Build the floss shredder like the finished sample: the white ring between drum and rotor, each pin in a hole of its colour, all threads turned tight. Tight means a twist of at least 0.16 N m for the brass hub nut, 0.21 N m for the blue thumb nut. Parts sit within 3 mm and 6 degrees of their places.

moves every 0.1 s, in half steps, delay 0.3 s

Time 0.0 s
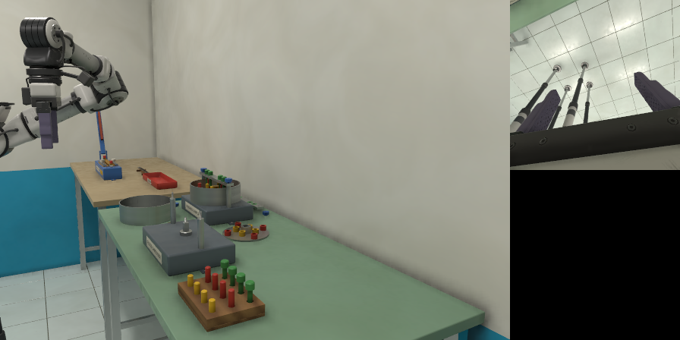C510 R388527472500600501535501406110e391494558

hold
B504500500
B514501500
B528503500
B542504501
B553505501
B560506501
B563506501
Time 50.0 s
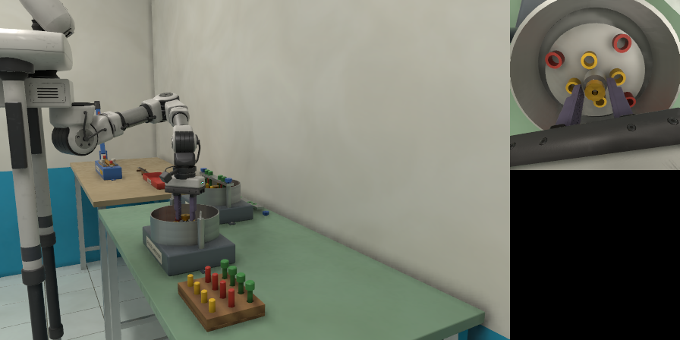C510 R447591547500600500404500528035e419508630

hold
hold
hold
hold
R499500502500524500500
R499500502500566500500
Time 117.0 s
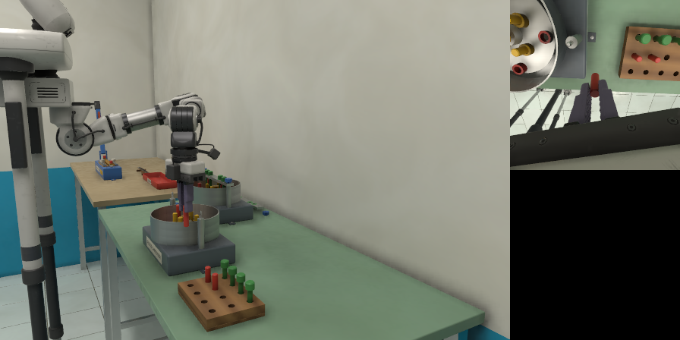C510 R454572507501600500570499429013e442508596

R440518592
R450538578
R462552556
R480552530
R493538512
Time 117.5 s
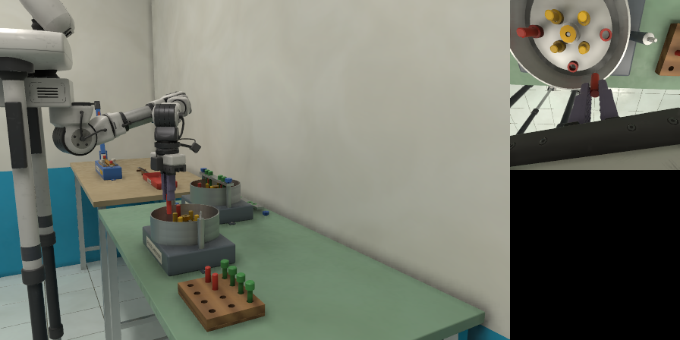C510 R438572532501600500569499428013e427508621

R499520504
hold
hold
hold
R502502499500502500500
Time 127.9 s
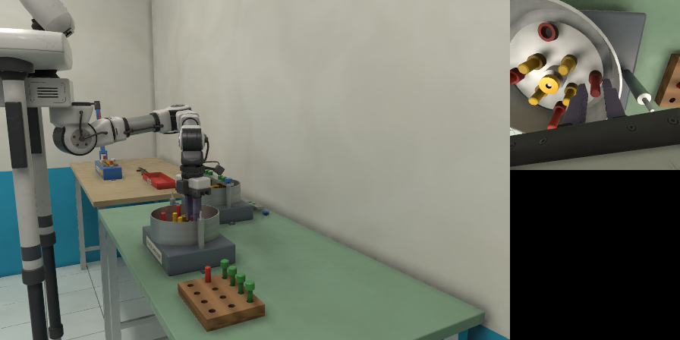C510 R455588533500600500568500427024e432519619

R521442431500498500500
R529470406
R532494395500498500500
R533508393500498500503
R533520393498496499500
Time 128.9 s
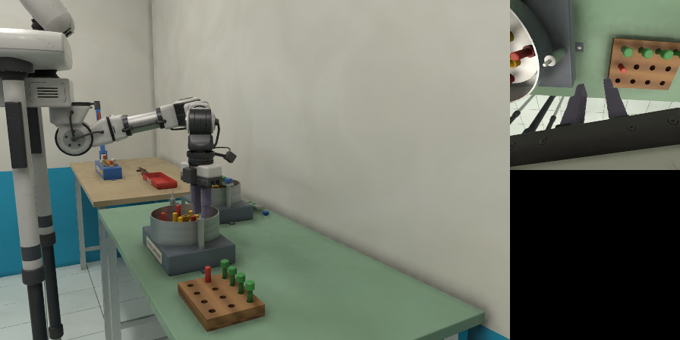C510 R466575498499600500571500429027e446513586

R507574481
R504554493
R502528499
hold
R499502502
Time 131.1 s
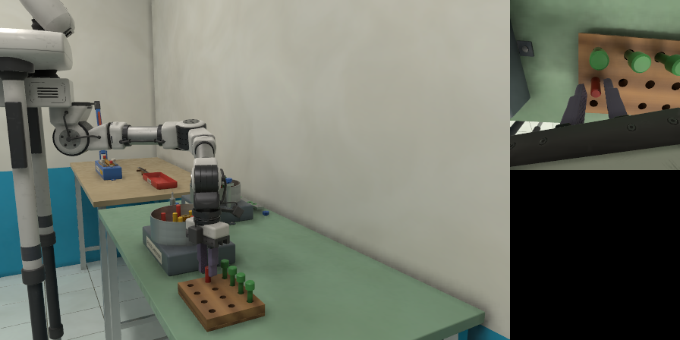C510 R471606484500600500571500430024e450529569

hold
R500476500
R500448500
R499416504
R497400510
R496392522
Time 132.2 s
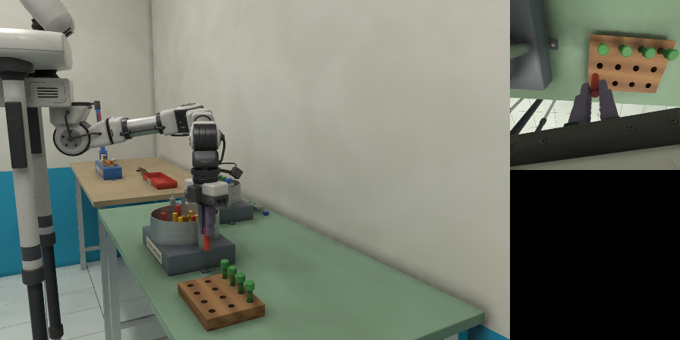C510 R470579488500600500571500430013e449515575

R488464607e464484596
R487476610502502501500
R487488612
R488496613500502500500
R488508613
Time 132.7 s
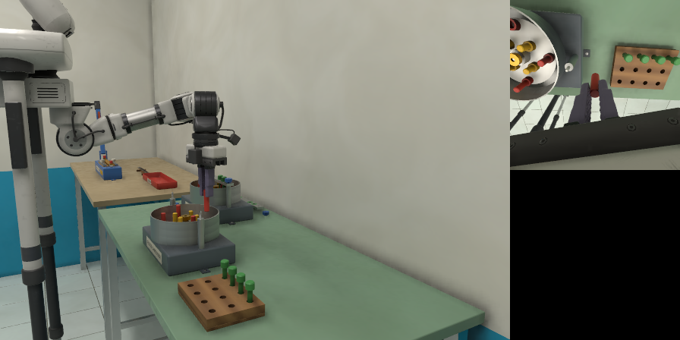C510 R468563511500600499571499429013e441508597

R489518611501502502500
R489538603501502502500
R490556592
R492570568500502500500
R494574544
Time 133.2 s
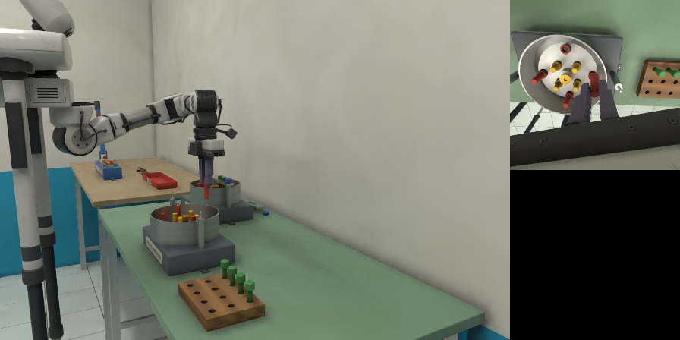C510 R464563540500600500569500428013e427510622

R496564522
R500546508
R499522502
R500508500
hold
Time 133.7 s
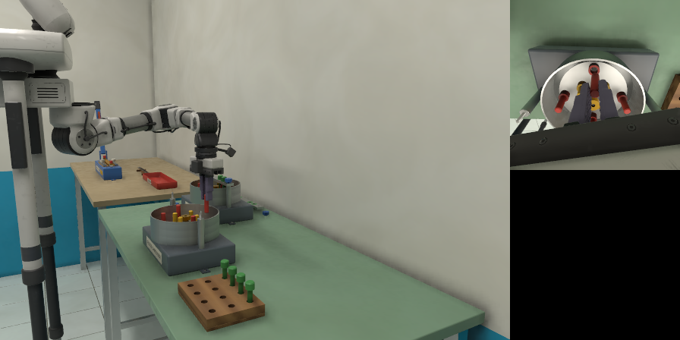C510 R462579556500600499568500427013e418519634

hold
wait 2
R498504499
R498508499
R500512500
R500516500
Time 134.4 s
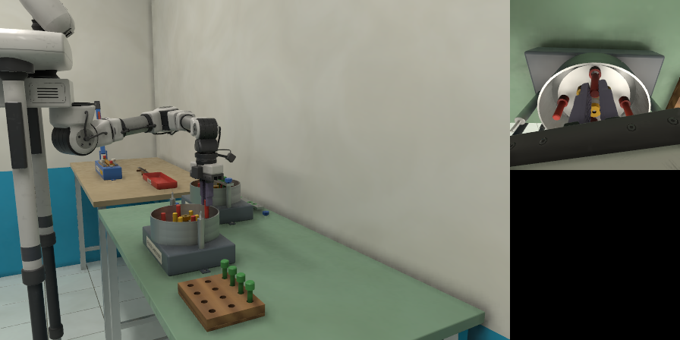C510 R462582556500600500568500427013e418520634

R500520500
R500520500
R500520500
R500512500
hold
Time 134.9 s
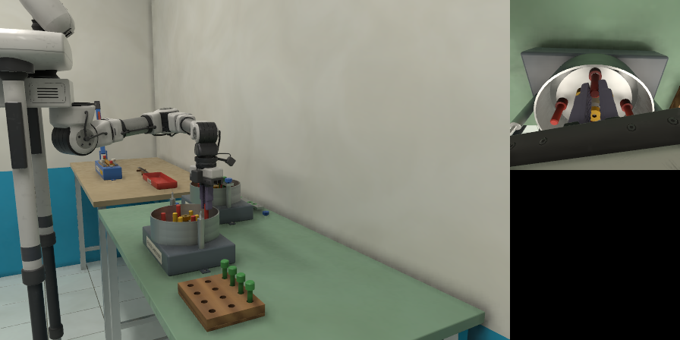C510 R462586556500600500568500427013e418522634

hold
hold
hold
R500502500500500500511
hold
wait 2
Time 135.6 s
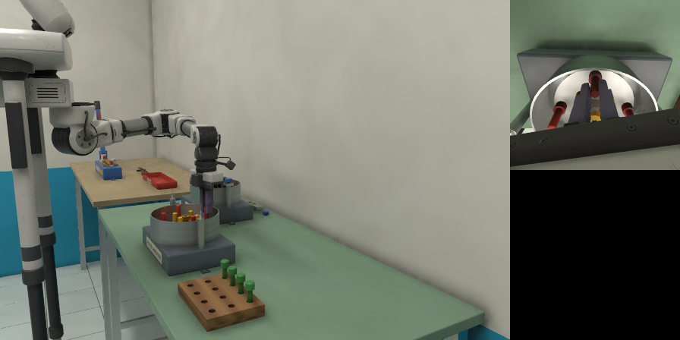C510 R462588556500600500568500427013e418523634

hold
hold
R499494502
R501472504500498500500
R502450515500494500500
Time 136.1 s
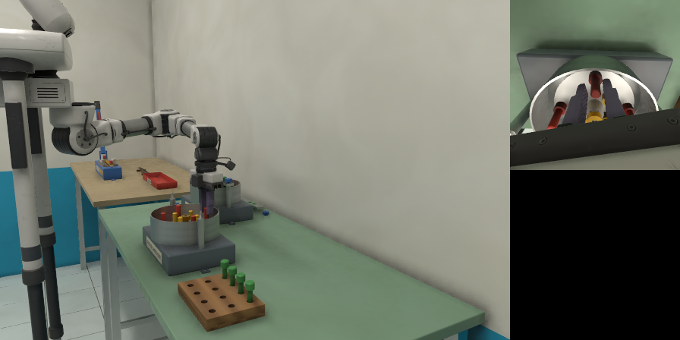C510 R462588556500600500568500427024e418523634

R506438541500488500503
R509438569500480500504
R511456592500472500500
R511478606502468501506
R512490611502466501500
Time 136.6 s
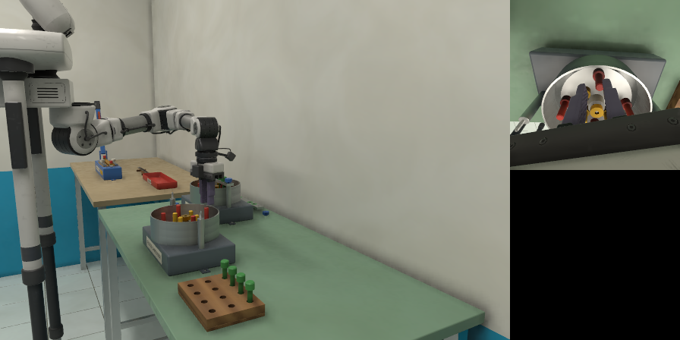C510 R463580560500600500571500430024e415519636

R514492611500466500500
R513492613500466500500
R511494613500468500503
R512494611502468501500
R512494611502466501500
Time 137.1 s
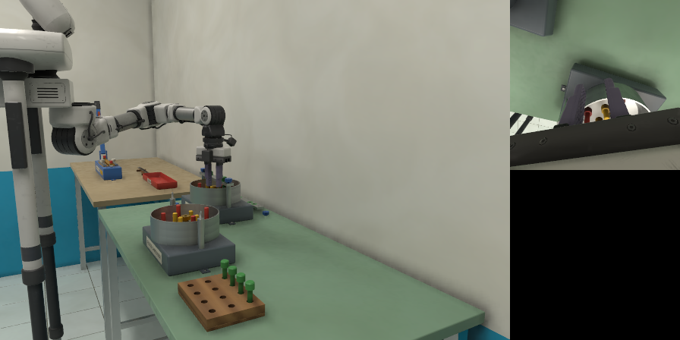C510 R466573586500600500588500453030e398516646

R512492611502466499500e463506513
R514492611501466498504e470508511
R514492611500466500500
R511494613500466500500
R512494611502468501500
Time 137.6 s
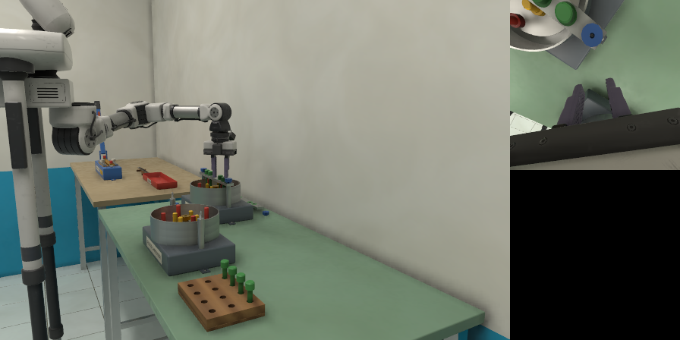C510 R468571616500600500598500481033e386516651

R512494611502468499504
R514496611502466499500
R513496613501466498500
R511498613500466500500
R512500609502468501503
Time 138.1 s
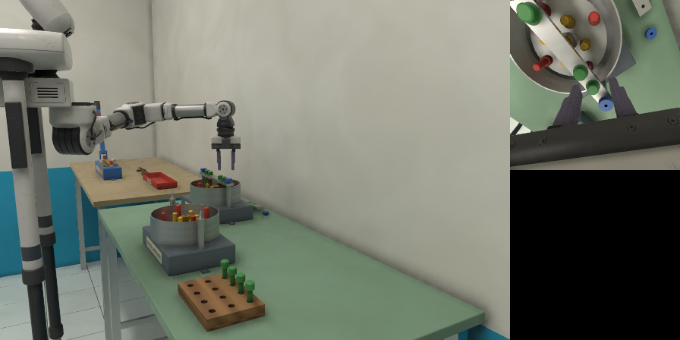C510 R471569645500600500599500511041e382517652

R512504601502470501500
R510508586502474499500
R507512560502482499500
R505512535502490499500
R504508518
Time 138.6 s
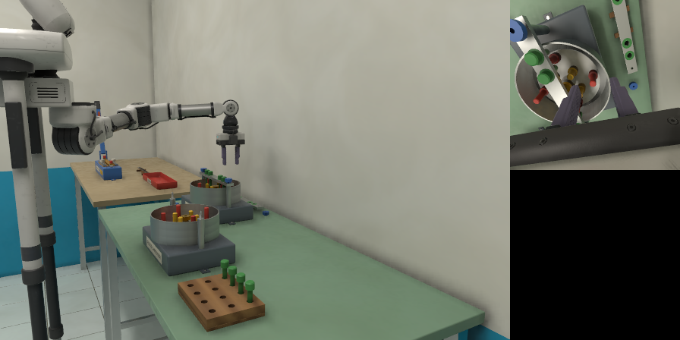C510 R474569673500600499592501540044e388518650

R503504505500498500500
hold
R501500498
B501501500
B508505500
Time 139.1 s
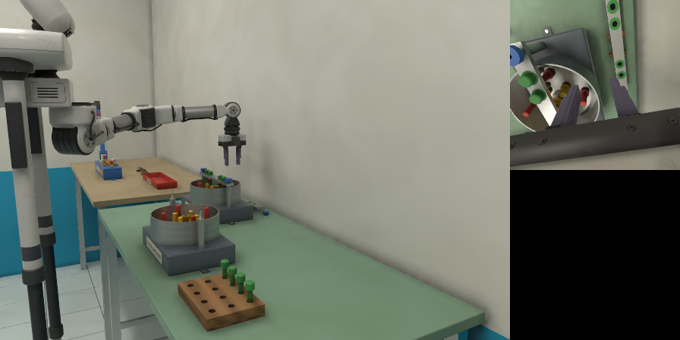C510 R475572682500600500587500549044e391519649

B518511500
B523515500
B517512500
hold
hold
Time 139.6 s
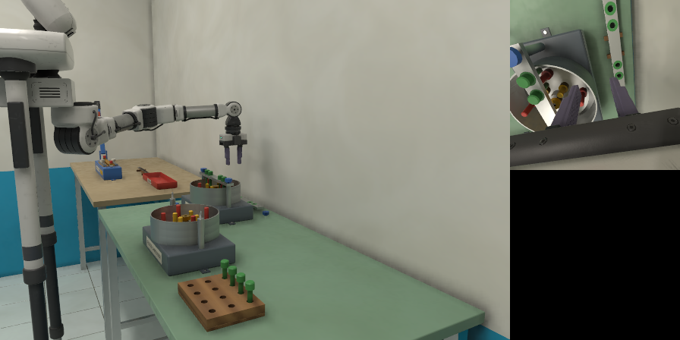C510 R477571685500600500587500549044e394519652

hold
hold
hold
hold
hold
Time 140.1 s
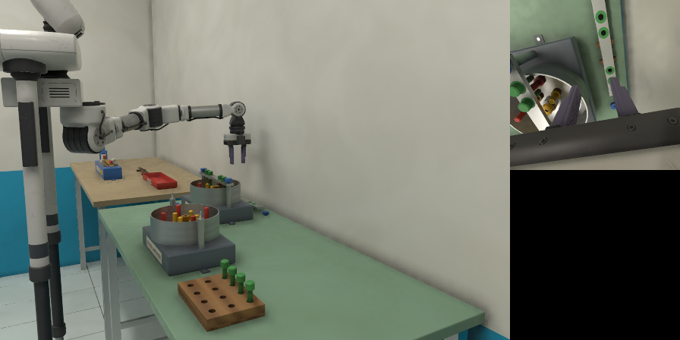C510 R480571689500600500587500549044e397519657

hold
hold
R503508503
R509518506
R517542513
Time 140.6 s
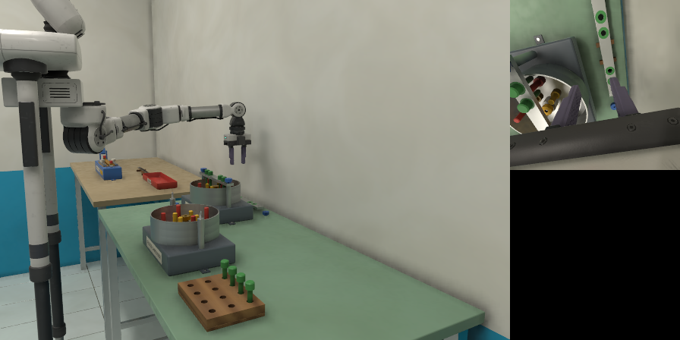C510 R480572689500600500587500549044e397519657

R524564519
R529582522
R529588522
R523586516
R514574510
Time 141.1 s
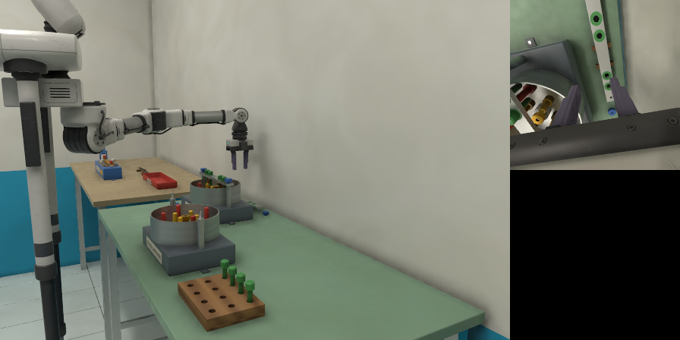C510 R484580692500600499587500549044e401524655

R505556505
R501538502
R501518502
hold
R500500500
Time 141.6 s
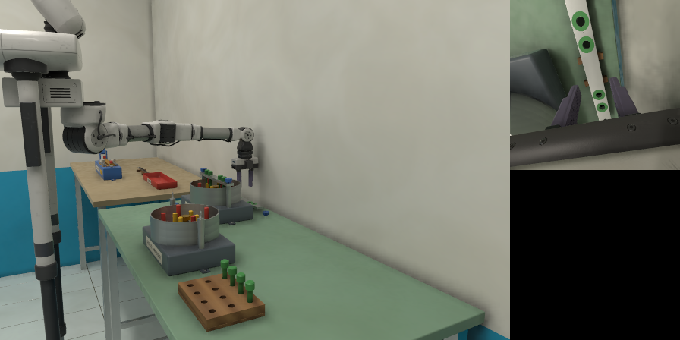C510 R488600695500600499587501549044e410534651

hold
hold
R495504497502500501500
R489510493
R491522494
R497534497
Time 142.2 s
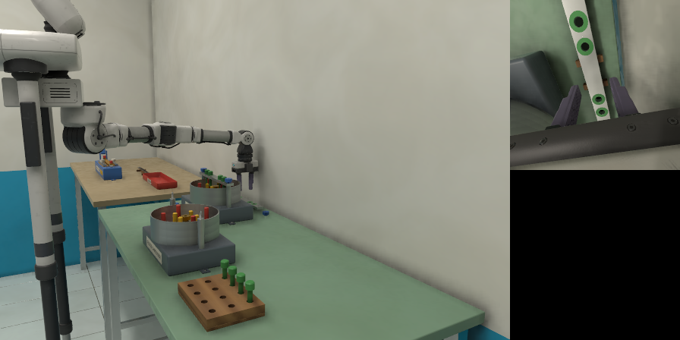C510 R489603695500600499587500549044e411536651

R500542500
R500542500
R500542500
R500538500
R500526500
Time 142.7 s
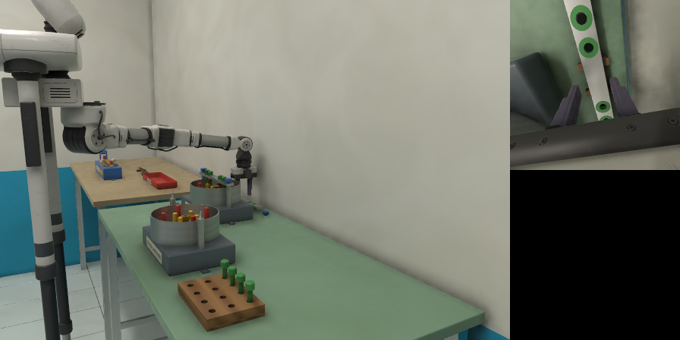C510 R487610694500600500587500549044e408539652

hold
hold
R500498500500500500475
hold
hold
hold
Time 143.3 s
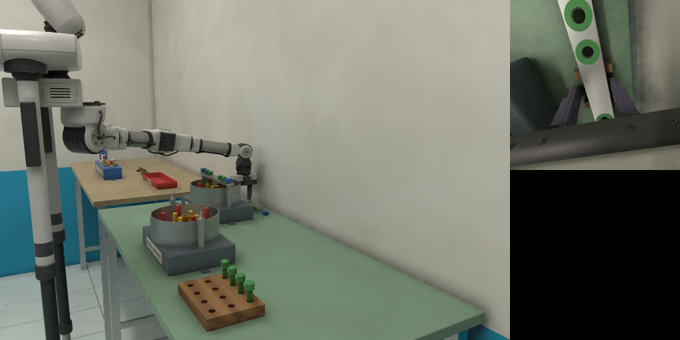C510 R487617694500600500587500549044e410543651

hold
hold
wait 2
R500474500
R501446498
R500414494
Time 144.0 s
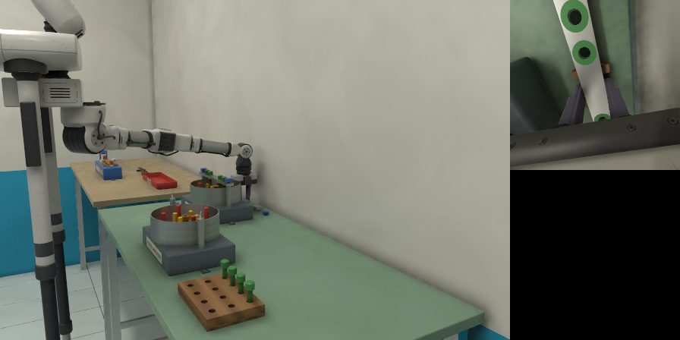C510 R487617694500600500587500549030e410543651

R496398484
R492390475
R489392462
R487400449
R482408435498500499500
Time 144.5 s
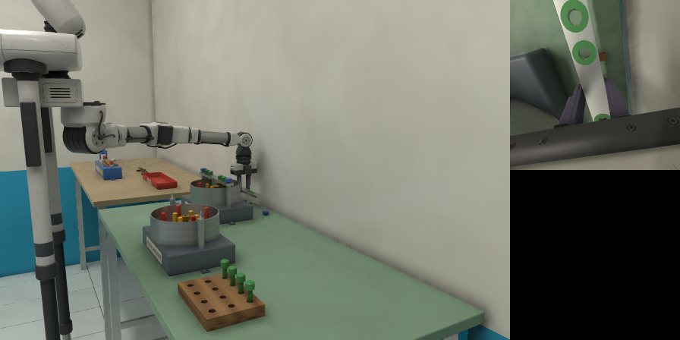C510 R487601693500600501587500549030e406534653

R477420422
R476432413
R474446402
R472456397
R471466393
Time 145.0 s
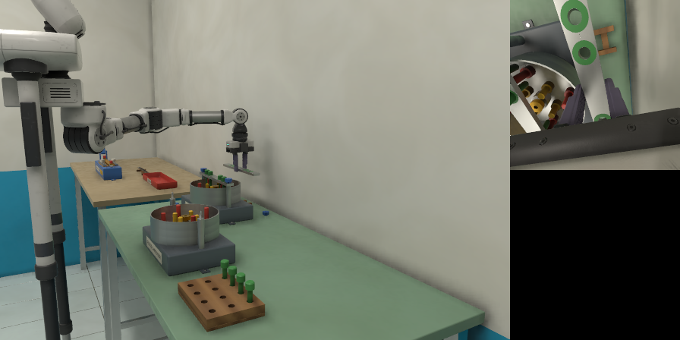C510 R483576679500600501587499549030e395520657

R469474390498500501500
R470482386
R470488388
R470496386
R470500386
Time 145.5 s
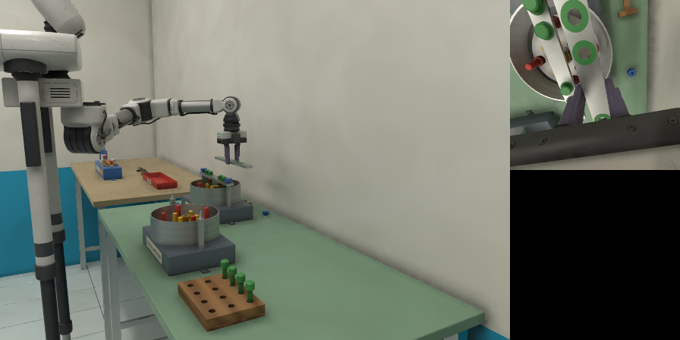C510 R476565653500600501587499549030e386512659

R470504386498502501500
R470506386e518502496
R470508386e524500494
R470508386
R470508388
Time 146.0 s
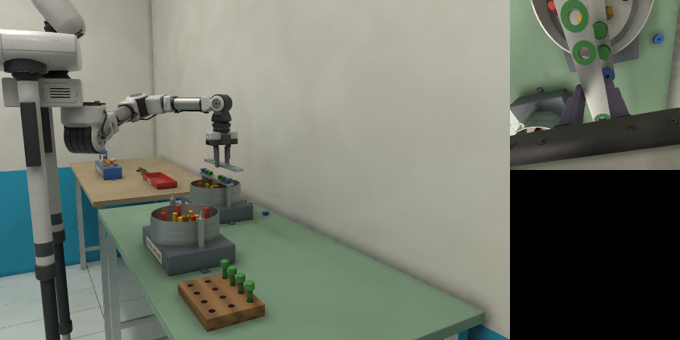C510 R468564624500600501587499548030e385509658

R468508388
R470510388
R469510390
R469510390
R467512390
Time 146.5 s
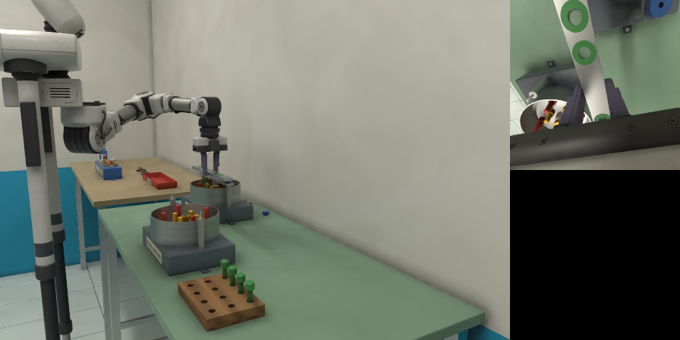C510 R460567595500600501588499548030e394507655

R469514390498500501500
R471516393
R472516402
R477518417
R483520446
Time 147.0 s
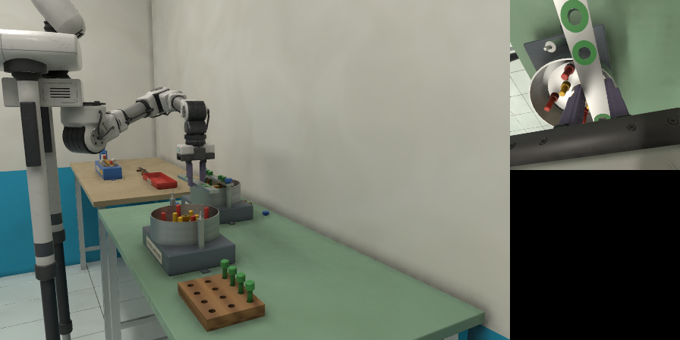C510 R452570566500600501588499548030e411503645

R491518473
R497510489
hold
hold
hold
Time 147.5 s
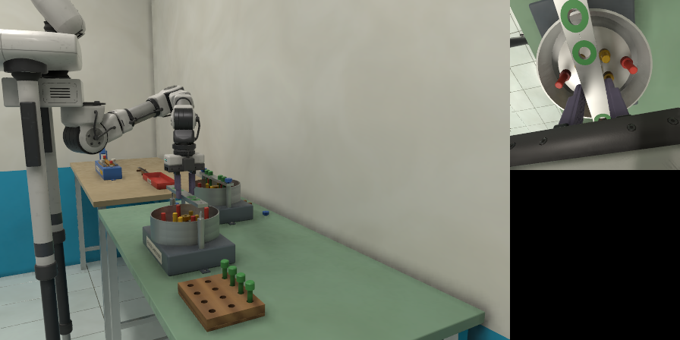C510 R447575548500600500588500548030e425502634

hold
R501500502500502500500
R502504501
R502506501500502500500
R500508500
R500510500
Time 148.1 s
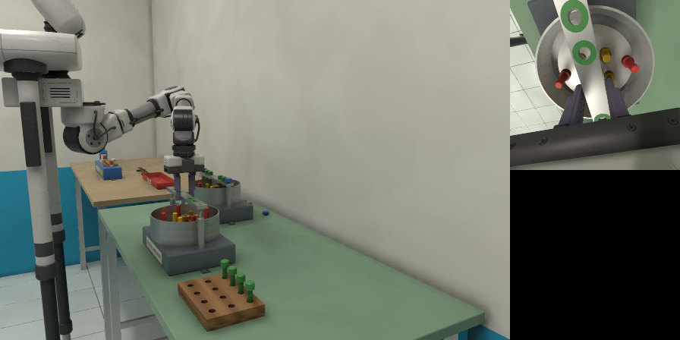C510 R447576548500600500588500547030e425502634

R500512500
R500516500
R500520500
R500520500
R500518500
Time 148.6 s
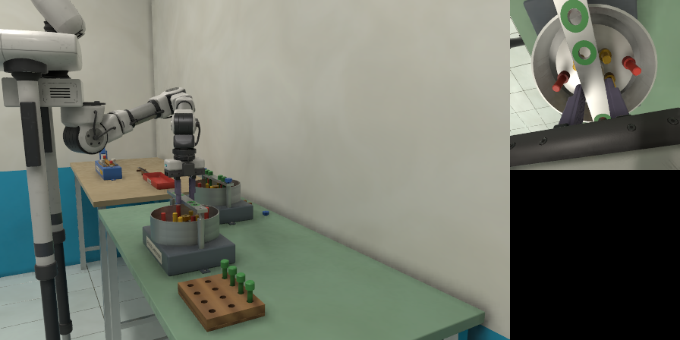C510 R447579548500600500588500547030e426504634

R500510500
hold
hold
R500504500500500500511
hold
hold
